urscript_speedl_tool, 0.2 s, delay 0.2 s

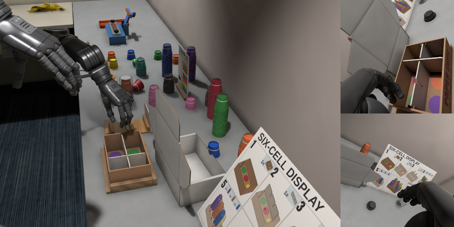R -240 306 591, 0 100 0, 100 0 -4, 96, tips 15 -12 123, 21 106 124, 4 106 125, -13 107 122, -28 104 102. L -171 627 941, 3 100 -1, -81 4 58, 32, tips 15 -24 125, 24 -70 126, 6 -70 125, -10 -40 66, -22 -39 59. Base. Camera 745, 0 54 84, 100 0 0

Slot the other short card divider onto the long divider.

speedl(in_tool([0.000, 0.002, 0.001, 0.00, 0.00, 0.00]), a=5) # right
rq_move(0) # right
set_thumb([0.000, 0.000, 0.000]) # right
set_index([0.000, 0.000, 0.000]) # right
set_middle([0.000, 0.000, 0.000]) # right
set_ring([0.000, 0.000, 0.000]) # right
set_little([0.000, 0.000, 0.000]) # right
speedl(in_tool([-0.183, -0.022, 0.000, 0.06, -0.05, -0.92]), a=5) # left
rq_move(170) # left
set_thumb([0.000, 0.000, 0.000]) # left
set_index([0.000, 0.000, 0.000]) # left
set_middle([0.000, 0.000, 0.000]) # left
set_ring([0.000, 0.000, 0.000]) # left
set_little([0.000, 0.000, 0.000]) # left
set_base([0.000, 0.000, 0.00])
